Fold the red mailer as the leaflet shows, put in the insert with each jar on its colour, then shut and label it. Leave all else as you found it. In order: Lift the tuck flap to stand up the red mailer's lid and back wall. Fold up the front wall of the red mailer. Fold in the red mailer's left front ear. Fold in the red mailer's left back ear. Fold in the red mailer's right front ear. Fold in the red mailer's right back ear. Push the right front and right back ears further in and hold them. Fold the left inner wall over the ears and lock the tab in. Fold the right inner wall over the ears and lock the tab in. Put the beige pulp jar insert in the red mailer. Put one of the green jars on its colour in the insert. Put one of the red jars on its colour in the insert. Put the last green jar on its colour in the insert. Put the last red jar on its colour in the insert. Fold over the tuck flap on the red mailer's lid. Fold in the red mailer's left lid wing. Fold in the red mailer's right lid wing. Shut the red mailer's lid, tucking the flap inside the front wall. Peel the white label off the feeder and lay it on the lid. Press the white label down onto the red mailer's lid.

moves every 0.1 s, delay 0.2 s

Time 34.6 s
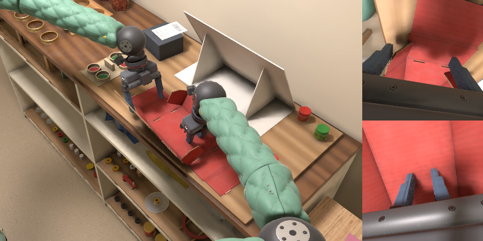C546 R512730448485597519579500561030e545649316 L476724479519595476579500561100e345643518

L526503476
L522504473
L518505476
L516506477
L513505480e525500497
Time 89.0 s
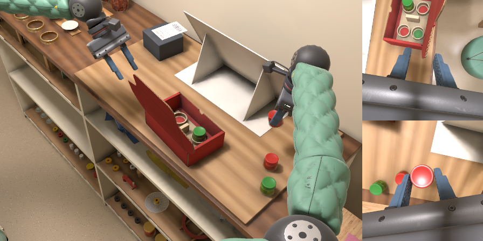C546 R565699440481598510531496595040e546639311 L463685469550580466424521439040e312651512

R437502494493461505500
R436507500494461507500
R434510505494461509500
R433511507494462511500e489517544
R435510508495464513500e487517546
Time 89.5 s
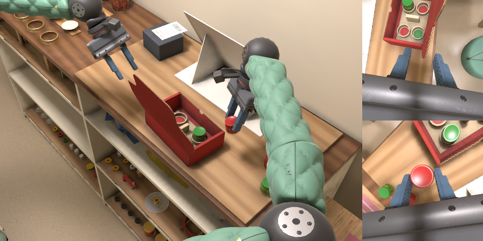C546 R534700435477596483461507592040e544637315 L463685469550580466424521439040e312652512

R443509506496469513500
R456506504497476511500e488511534
R475503501498486506500e491503522
R490500499e494501515
R498499498500499501500e497504508
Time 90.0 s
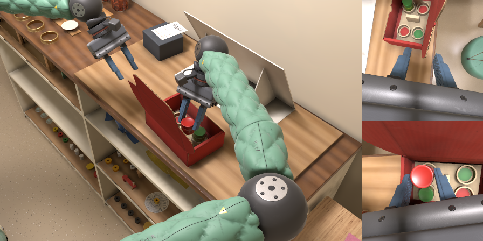C546 R505705438474588461418501557040e539643333 L464685469550580466424521439040e313651512

hold
R500498499
hold
hold
R500498499
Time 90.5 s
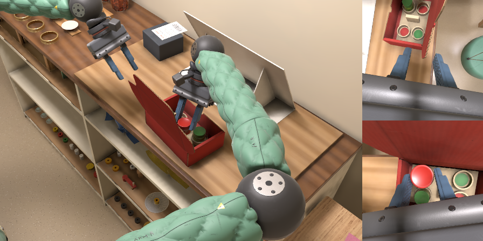C546 R504706438474588460416500555040e538643335 L464685469550580466424521439040e313651512

R501499499
hold
hold
hold
R500510498
R500523497
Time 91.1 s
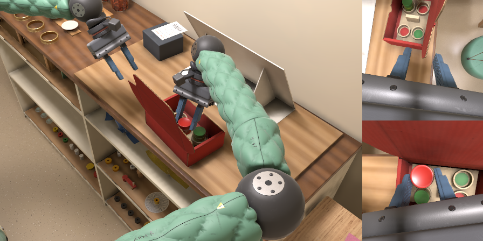C546 R505706438474588460417500555040e538643335 L464685469550580466424521439040e313651512

R500530496
R500526497
R500516497
R500504498
R499503498
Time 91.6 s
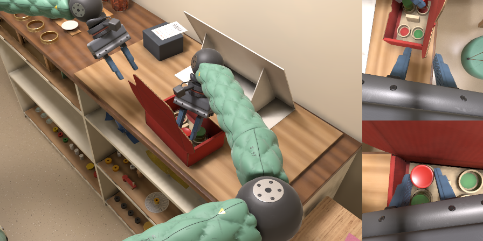C546 R505717437474588460417500555040e539649335 L464685469550580466424521439040e313651512

R499508499e497507507
R500511499e497507507
R500509499
hold
R499501498500500500513
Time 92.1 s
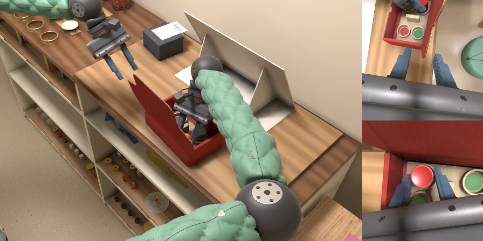C546 R505722437474588460417500555040e538651335 L463685469550580466424521439040e313651512

hold
hold
hold
R500496499
R500482499
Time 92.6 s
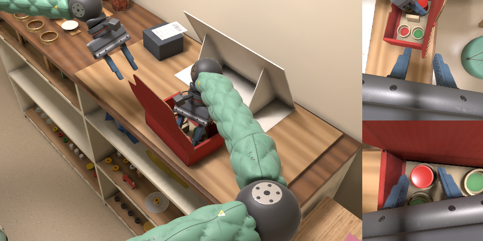C546 R505723437474588460417500555053e539652335 L463685469550580466424521439040e313651512

R501466498501501499500
R505460495
R513464489501502499500
R529477479502505497500e507489478
R546488470504507496505e511490466
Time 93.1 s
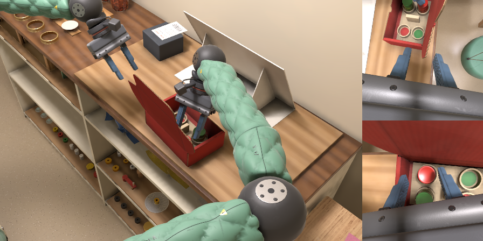C546 R506710436474589461417501556053e539646333 L463685469550580466424521439040e313651512

R555496465505508496500
R556499463505509495500
R556503462505509495500
R556507463504509495506e508505462
R556511463504509495500e506506463
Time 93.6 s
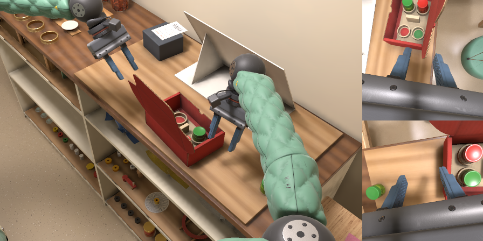C546 R529706423476593471425501566058e546641312 L464685469550580466424521439040e313651512

R552513466505508496500e505509468
R544513471504507497500
R532509478503505498500
R517505487502503498500
R505501495
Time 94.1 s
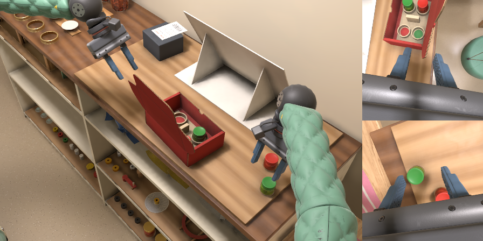C546 R559713404479596483437500577064e550644290 L464685469550580466424521439040e312651512

hold
hold
R499510499
R499522498
R499527498
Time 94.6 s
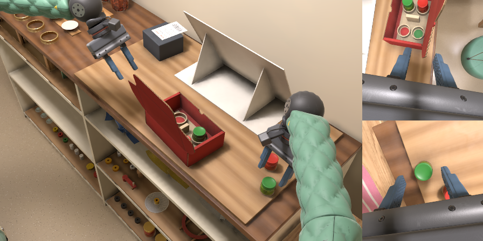C546 R562714403480597484438500578064e550645287 L463685469550580466424521439040e312651512

R500522499500500500500
R499513499
R499504499500500500472
hold
hold
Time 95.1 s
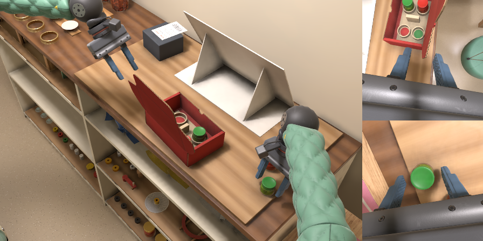C546 R562726402480597484438500578064e550651288 L464685469550580466424521439040e312651512

hold
hold
hold
R500496499
R500483499e499493506
R498469500e499487508
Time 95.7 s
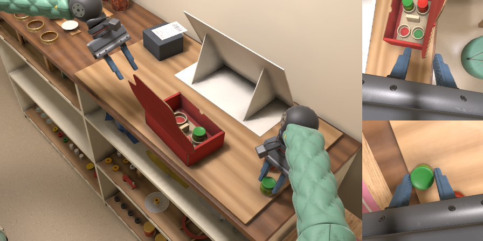C546 R562726402480597484438500578040e550651288 L464685469550580466424521439040e312651512

R489464506e498485510
R478467514
R467475525
R458482532
R452486536e495496540
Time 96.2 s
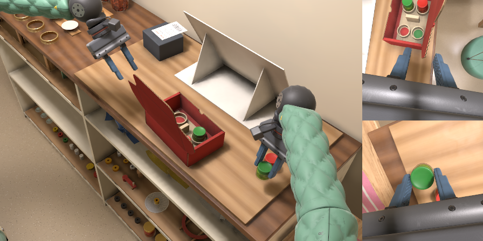C546 R556711407480597484438500578040e550644290 L463685469550580466424521439040e312652512

R452487536e494496540
R450488536e492496544
R451491536
R451494537
R451496537
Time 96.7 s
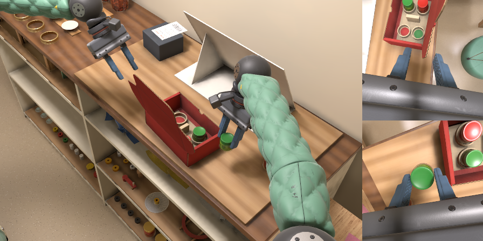C546 R531705426480597483438501578040e547639306 L464685469550580466424521439040e313651512

R450499537e486503548
R451500536e484502548
R450501537e482504549
R454502534e481506547
R463502527
